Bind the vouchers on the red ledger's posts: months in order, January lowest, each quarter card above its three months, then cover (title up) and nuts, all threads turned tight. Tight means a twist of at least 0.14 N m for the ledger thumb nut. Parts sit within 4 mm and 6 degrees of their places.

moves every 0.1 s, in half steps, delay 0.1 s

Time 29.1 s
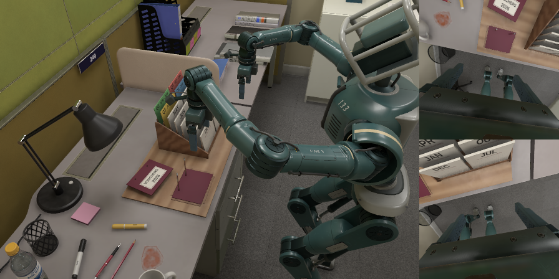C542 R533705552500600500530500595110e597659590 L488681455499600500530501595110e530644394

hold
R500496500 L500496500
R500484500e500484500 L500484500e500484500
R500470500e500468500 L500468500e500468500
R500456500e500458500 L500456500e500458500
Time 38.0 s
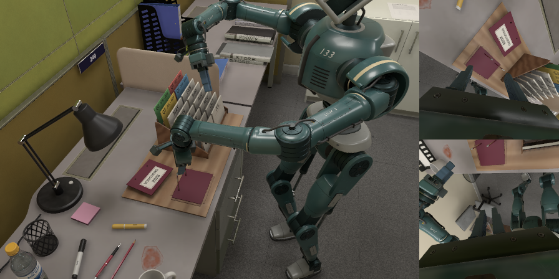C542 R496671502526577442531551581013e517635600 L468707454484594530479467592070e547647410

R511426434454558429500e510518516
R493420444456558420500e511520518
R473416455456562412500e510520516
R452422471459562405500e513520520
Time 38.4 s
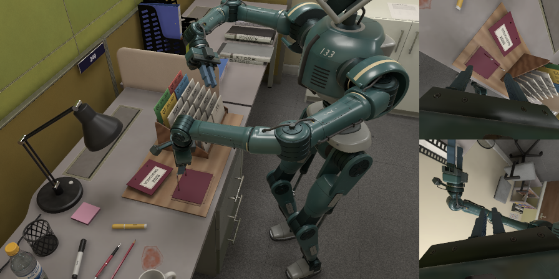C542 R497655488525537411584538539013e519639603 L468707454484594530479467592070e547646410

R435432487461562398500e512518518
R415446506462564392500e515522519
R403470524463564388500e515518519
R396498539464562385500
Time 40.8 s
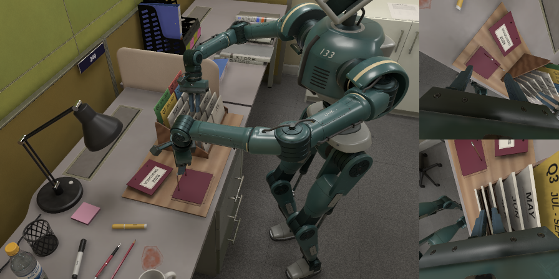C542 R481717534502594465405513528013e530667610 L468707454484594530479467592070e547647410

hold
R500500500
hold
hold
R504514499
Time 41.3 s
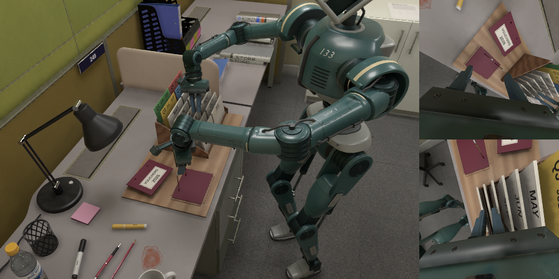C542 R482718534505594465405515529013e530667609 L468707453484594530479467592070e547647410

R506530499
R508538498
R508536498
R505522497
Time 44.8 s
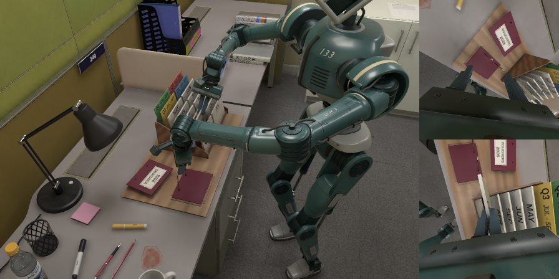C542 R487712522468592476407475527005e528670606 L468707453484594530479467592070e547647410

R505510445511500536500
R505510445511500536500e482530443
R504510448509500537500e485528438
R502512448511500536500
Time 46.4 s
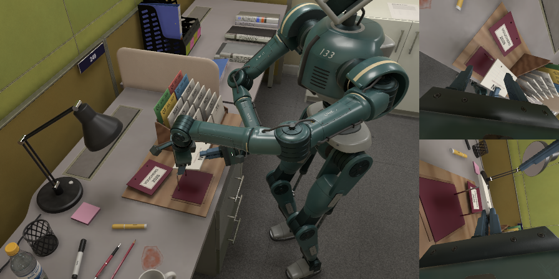C542 R486726477402518496482402505005e528692548 L468707453484594530479467592070e547647410

R494524468506500515500
R498518482501500506500
R498510492500500502500
hold
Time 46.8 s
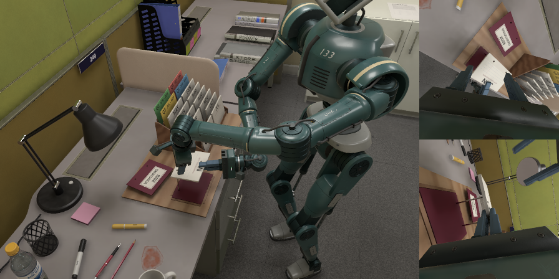C542 R485731469400505496495400501005e534694538 L468707453484594530479467592070e547647410

hold
hold
R499504502
R499510502501500498500
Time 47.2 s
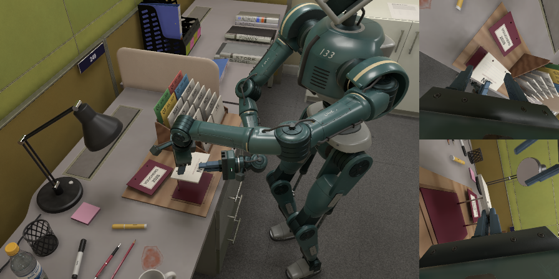C542 R485732469400505496495400501005e534694538 L468707454484594530479467592070e547647410

R499514502501500496500
R498516500499500496500
R500522500497500495500
R500530500498500492500
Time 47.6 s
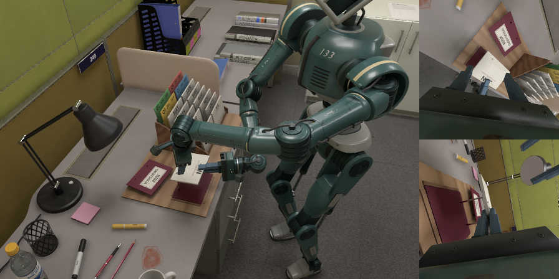C542 R485735469400507496493400501005e535695538 L468707454484594530479467592070e547647410

R500542500498500490500
R500550500495500489500
R500554500495500487500
R498550500497500486500
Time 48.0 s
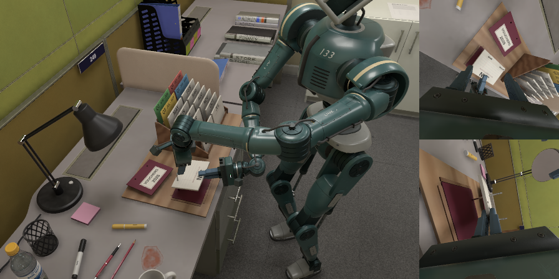C542 R485745469401515496485401504005e538697536 L468707453484594530479467592070e547647410

R498540500498500490500
R498526500499500494533
R500512500
hold
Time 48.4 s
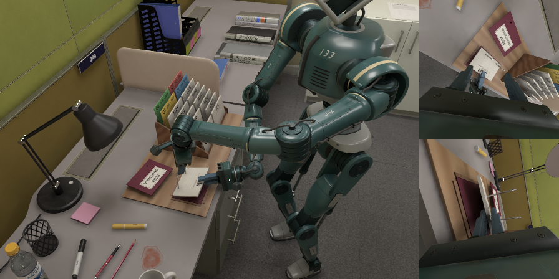C542 R484752469402521495479402506015e541699534 L468707453484594530479467592070e547647410

hold
hold
hold
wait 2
R516500498e500498500
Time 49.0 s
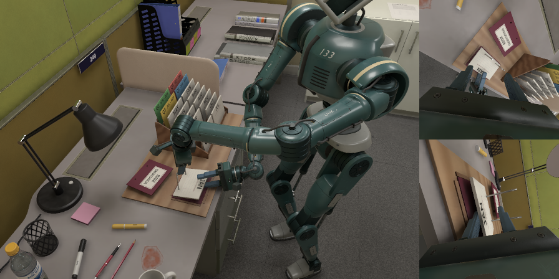C542 R485752469402521495479402506038e541699534 L468707453484594530479467592070e547647410

R533496498e499500504
R547480505499498496500e490502525
R551464523498500492475e477502549
R537448544495500487500
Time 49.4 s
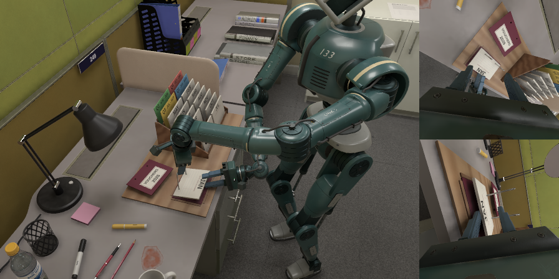C542 R491751470403522495478403506038e541699536 L468707453484594530479467592070e547647410

R517438562493500481500
R501430572491502473500
R496428577490502467500
R493428580490500467500e460458606
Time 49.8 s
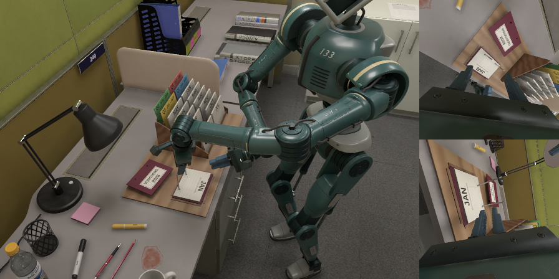C542 R496738482407536493463407510013e531696555 L468707454484594530479467592070e547647410

R493432582490500467500e468454605
R489438583490502465500e480452604
R487442583490502465500e490448603
R483446584490500465500
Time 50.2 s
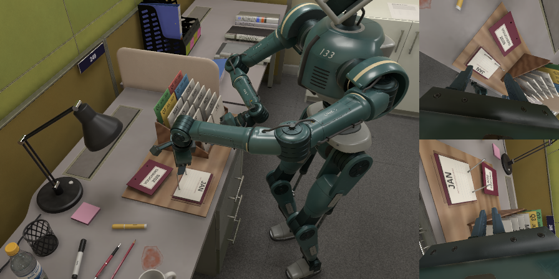C542 R495724499419558490441421516013e525687578 L468707453484594530479467592070e547647410

R481452585490500465500
R479458585490500465500
R478460588490500465500
R476464588490500465500
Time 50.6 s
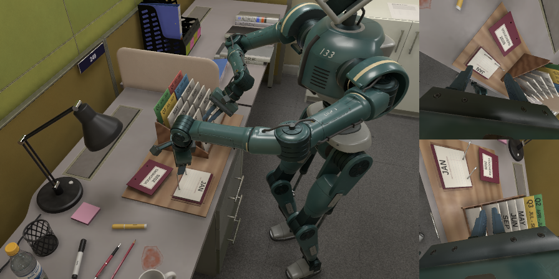C542 R491713517437576485423440522013e526674601 L468707454484594530479467592070e547647410

R473470591489502464500
R469474592489502464500
R469478592489500464500
R465482593489500462500
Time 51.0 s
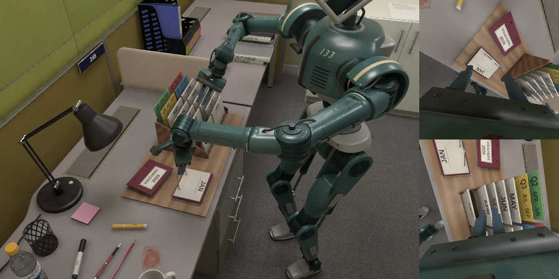C542 R485706537458588479411464526013e535659618 L468707454484594530479467592070e547647410

R463484593489500462500
R461486594489500464500
R461486596489500464500
R466494590490500465500
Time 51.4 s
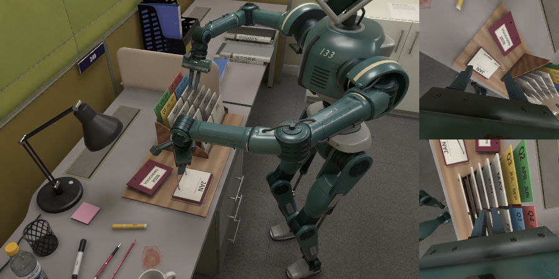C542 R477702557483594472405492529013e541652624 L468707453484594530479467592070e547647410

R470504581491500471500
R479526565496500483500
R487546548498500490500
R496550534e498504499
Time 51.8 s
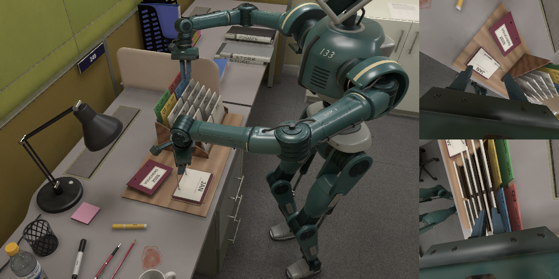C542 R470703575503594465405513528013e538653623 L468707454484594530479467592070e547647410

R499538521
R498520511
R499508504
hold
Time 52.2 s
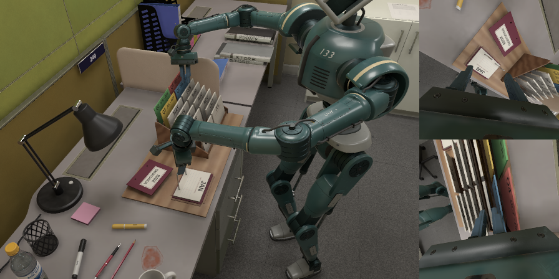C542 R470711580505593465405516528013e538654622 L468707454484594530479467592070e547647410

hold
R504514499
R506528499
R508538498500500498500
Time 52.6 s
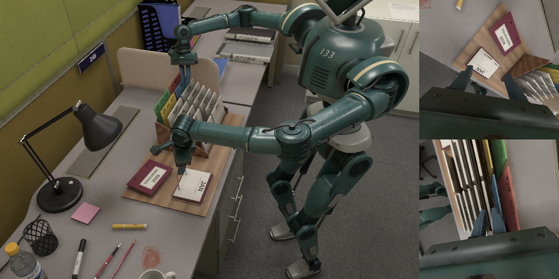C542 R470713580504593465405515528013e538654622 L468707453484594530479467592070e547647410

R509538496499500496500
R510532498499500496500
R506522499499500496500
R501512498499500496500
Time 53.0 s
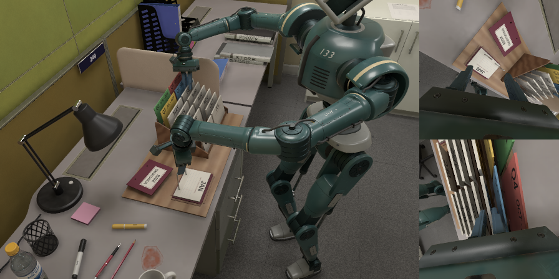C542 R472720579506593464406517528013e539657622 L468707453484594530479467592070e547647410

hold
R500500500
R500500502500500500487
hold
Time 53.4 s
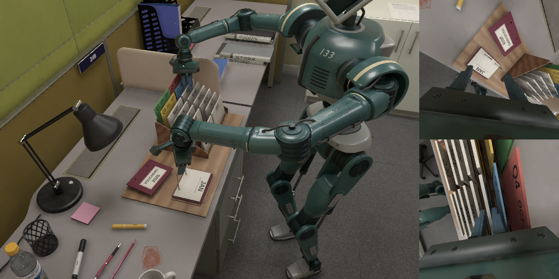C542 R472722579508593464406519528013e538658621 L468707453484594530479467592070e547647410

R500500500
hold
hold
hold
R498484500
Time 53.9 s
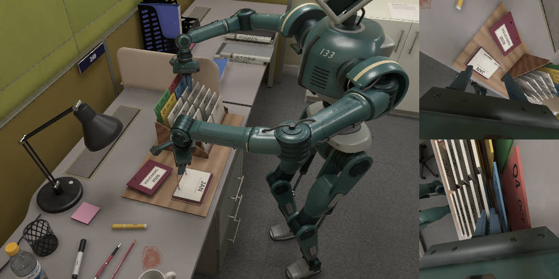C542 R472722579508593464406519528005e538658621 L468707454484594530479467592070e547647410

R494464501500500502500
R492436502501500506500
R494416501503500512500
R498402500508500523500
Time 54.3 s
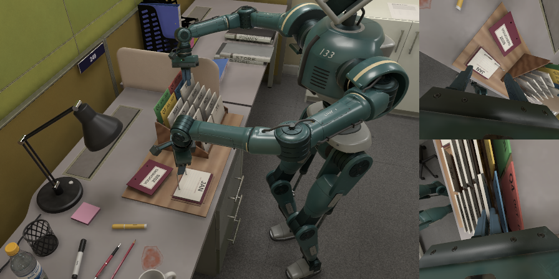C542 R471712579505593465405516528005e539655622 L468707454484594530479467592070e547647410

R503400497509500531500
R509412486510500535500
R511428470510500535500
R513456450510500533500
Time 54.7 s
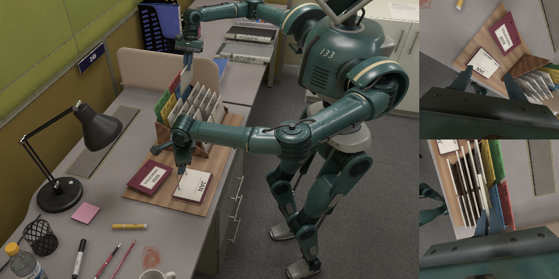C542 R472693577483595472405492529005e546647628 L468707454484594530479467592070e547647410

R514482431510498533500
R517502416510498533500
R520514405510500535500
R519520401508500535500e466524477
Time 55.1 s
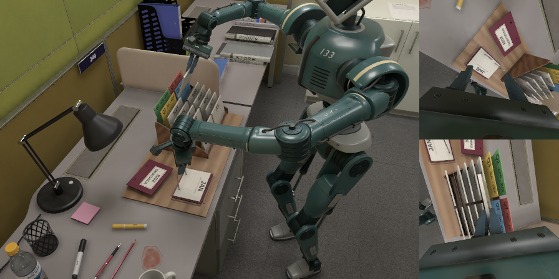C542 R475689562460589479410466526005e548646630 L468707454484594530479467592070e547647410

R518522403508498533500
R516524406510498533500
R516530406510500533500
R514530406510500535500
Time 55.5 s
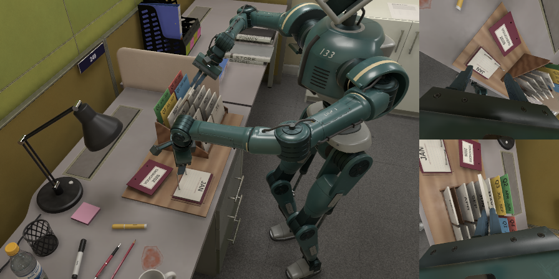C542 R479695541440578485421443522005e538654622 L468707454484594530479467592070e547647410

R512532406510500535500
R510536407510500533500
R509538411508500533500
R509542411508500533500e476562399
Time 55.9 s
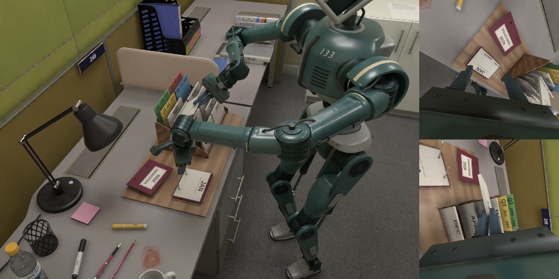C542 R482702521422562490437424518005e527670604 L468707453484594530479467592070e547647410

R509542411510500533500e481554396
R507544410510500533500e491552393
R507546410510500533500e499548395
R507546412510498533500
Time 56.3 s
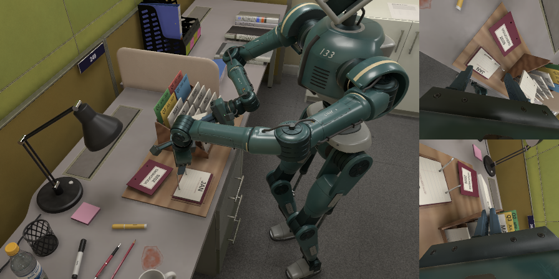C542 R484712502409542494458410512005e523683582 L468707453484594530479467592070e547647410

R506548412510498533500
R504550413510500533500
R504552415509500531500
R502550421509498527500
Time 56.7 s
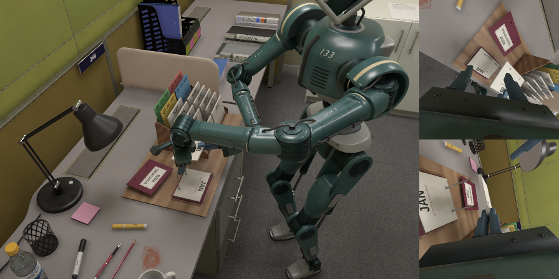C542 R485722482402519496481402505005e526692559 L468707454484594530479467592070e547647410

R500546432507498521500e538514411
R497536453505500513500e529506433
R496526476
R496514493500500500500
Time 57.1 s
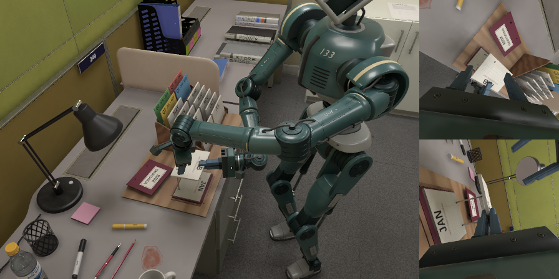C542 R485731470400505496495400500005e534695540 L468707453484594530479467592070e547647410

R498504499
hold
hold
R500504502
R500508502500500498500
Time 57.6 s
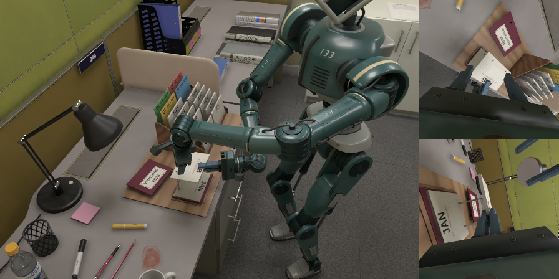C542 R485732469400505496495400501005e535696538 L468707454484594530479467592070e547647410

R500512502499500496500
R500514500499500496500
R500522500499498494500
R500530500498498492500
